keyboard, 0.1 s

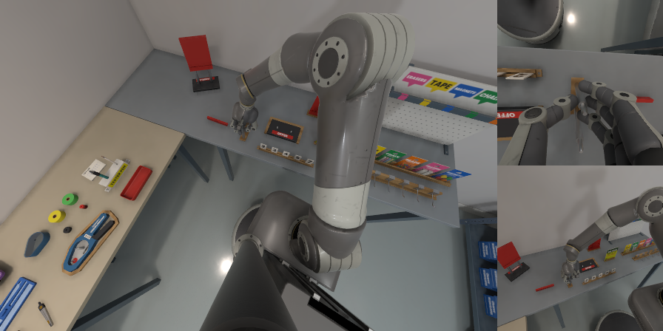R -26 716 485, -10 99 4, -93 -11 35, 11, tips 0 -16 175, 30 6 176, 0 18 179, -30 5 176. Base. Camera 817, 0 93 36, 100 0 0

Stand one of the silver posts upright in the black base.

> r1 x11 middle 0 -2 -1
